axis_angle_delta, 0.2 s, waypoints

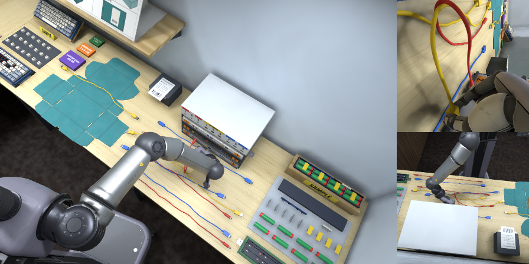R 530 -346 29, 54 -14 -83, 25 97 -1, 4, tips 15 27 104, 14 50 106, 6 38 53, -9 36 47. Base. Camera 81 -431 1130, 44 12 -89, 36 -93 5

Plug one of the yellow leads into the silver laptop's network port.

position: 0.1 -0.2 0.3; gripper: 0.0; thumb: 0.1 1.0 -0.3; index: 0.1 -1.0 -0.3; middle: 0.0 0.0 0.0; ring: 0.0 0.0 0.0
